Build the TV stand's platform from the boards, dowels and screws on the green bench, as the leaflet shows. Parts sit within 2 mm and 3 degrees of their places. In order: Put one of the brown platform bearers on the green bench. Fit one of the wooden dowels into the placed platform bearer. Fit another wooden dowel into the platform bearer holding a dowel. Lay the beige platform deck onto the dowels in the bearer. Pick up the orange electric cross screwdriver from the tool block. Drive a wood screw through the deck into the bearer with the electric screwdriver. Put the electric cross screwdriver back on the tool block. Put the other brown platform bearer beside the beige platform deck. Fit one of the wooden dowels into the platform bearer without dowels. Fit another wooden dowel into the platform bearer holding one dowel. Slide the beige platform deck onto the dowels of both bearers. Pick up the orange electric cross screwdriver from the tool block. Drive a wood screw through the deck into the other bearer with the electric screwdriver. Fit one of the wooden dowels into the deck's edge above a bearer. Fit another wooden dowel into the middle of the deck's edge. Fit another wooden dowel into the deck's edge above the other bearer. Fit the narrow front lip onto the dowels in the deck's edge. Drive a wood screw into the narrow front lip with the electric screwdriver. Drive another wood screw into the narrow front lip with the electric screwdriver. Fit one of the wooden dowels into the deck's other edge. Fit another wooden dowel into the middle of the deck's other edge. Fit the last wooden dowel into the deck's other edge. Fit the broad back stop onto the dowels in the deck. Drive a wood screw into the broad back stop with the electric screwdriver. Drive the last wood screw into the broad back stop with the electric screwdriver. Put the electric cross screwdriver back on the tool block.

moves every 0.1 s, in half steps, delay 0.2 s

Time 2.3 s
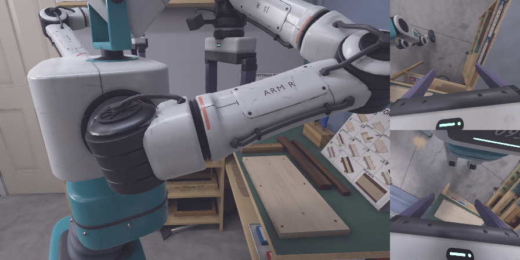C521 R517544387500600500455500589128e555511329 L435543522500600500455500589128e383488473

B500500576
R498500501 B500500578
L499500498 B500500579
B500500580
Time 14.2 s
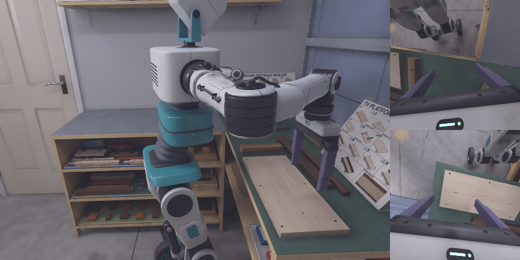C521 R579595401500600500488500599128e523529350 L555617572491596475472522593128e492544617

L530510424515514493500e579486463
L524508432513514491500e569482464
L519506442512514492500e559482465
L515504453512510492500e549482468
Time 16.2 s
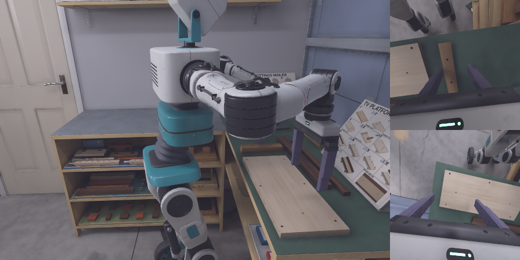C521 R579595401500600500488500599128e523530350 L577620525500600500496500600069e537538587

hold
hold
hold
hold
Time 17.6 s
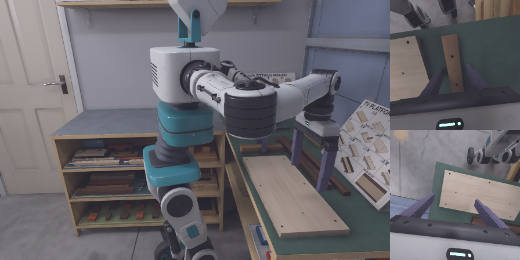C521 R579595401500600500488500599128e523530350 L580631521500600500496500600069e540543581

hold
L500500500500500500460
L500500500498500501460
L500500500498500501460
hold
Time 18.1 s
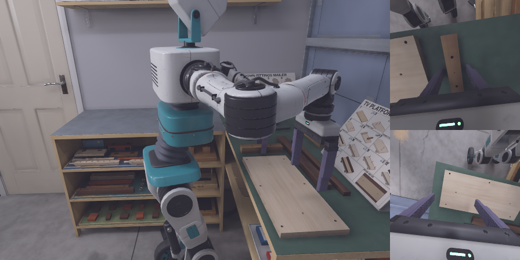C521 R579595401500600500488500599128e523530350 L580632521500600500496500600069e540544581

L500500500500500500460
L500500500502500499460
hold
hold
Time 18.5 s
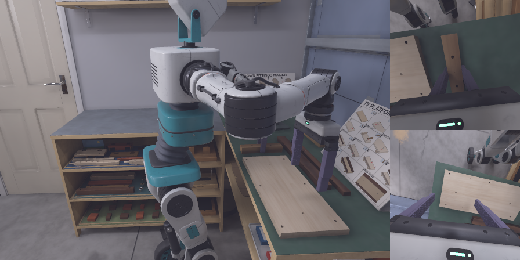C521 R579595401500600500488500599128e523530350 L580632521499600499496501600039e539544581

hold
hold
L498486504
L495472515
L490470543
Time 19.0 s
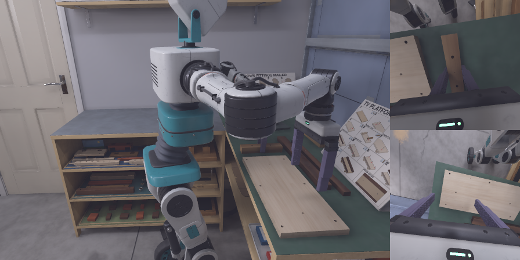C521 R579595401500600500488500599128e523530350 L580632521499600500496500600039e540544581

L482478571498500501500
L478484591e451482566
L476488597e444478567
L473496600501498502500
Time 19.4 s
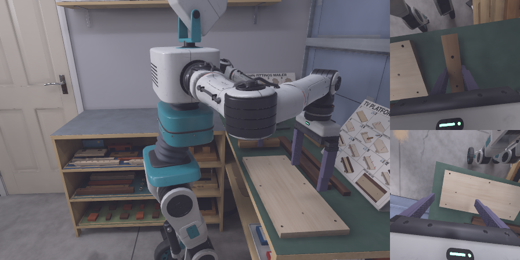C521 R579595401500600500488500599128e523530350 L578627530500600500496500600039e535541589

L473502600
L473508600
L476512595
L480518575
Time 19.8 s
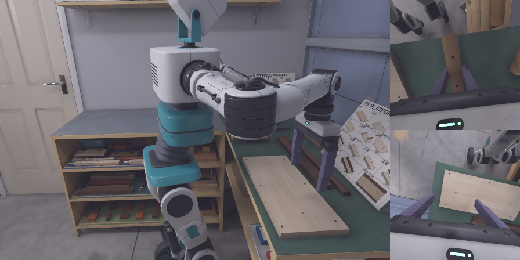C521 R579595401500600500488500599128e523530350 L572626552500600499495501600039e521538603

L486520551
L492522528e491498505
L498520507500500500514e500500500
L500510500
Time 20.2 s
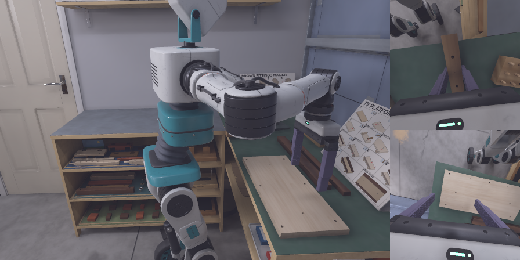C521 R579595401500600500488500599128e523530350 L567630568499600499495501600039e510539611

hold
L500502500
hold
hold
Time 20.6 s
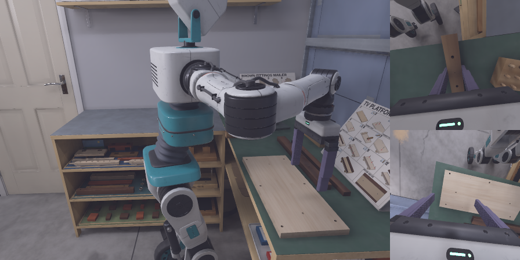C521 R579595401500600500488500599128e523530350 L567632569499600499495501600041e510539610

hold
hold
L500484500
L500466500
L501450502
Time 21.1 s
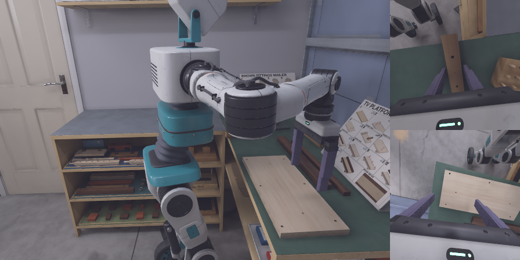C521 R579595401500600500488500599128e523530350 L567632569499600499495501600053e510539610

L503442510501500502493
L512450535
L521464558500498500484
L528478579
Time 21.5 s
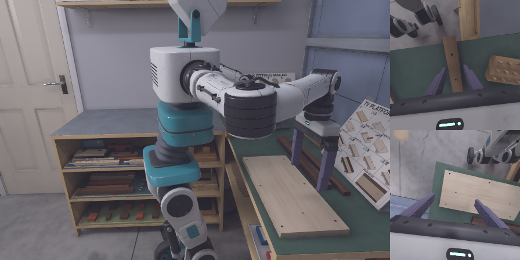C521 R579595401500600500488500599128e523530350 L568621571499600500495500600053e508535612

L530488590500500500487
L534498595e494494502
L533504593502500499492
L532508589
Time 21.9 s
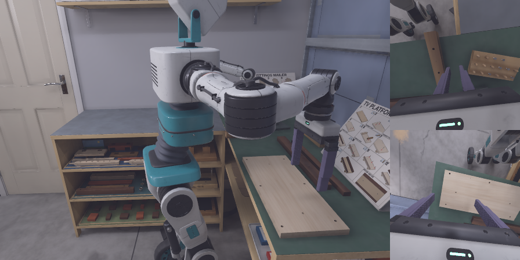C521 R579595401500600500488500599128e523530350 L574617589499600499495501600028e505533613

L525512578502500499497
L521510558
L516508537
L507504518
